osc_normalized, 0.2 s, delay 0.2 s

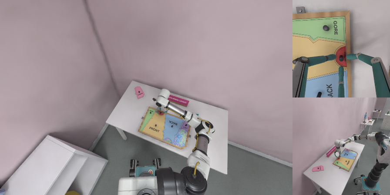R 588 -168 51, 1 -1 -100, 53 -85 1, 33, tips 0 -23 200, 20 11 199, -20 12 199. Base. Camera 83 -10 1062, 56 -2 -83, -4 -100 0

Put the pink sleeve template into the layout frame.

[0.001, 0.000, 0.005, 0.000, 0.000, 0.000, 0.62, 0.000, 0.000, 0.000, 0.000, 0.000, 0.000, 0.000, 0.000, 0.000, 0.000, 0.000, 0.000]
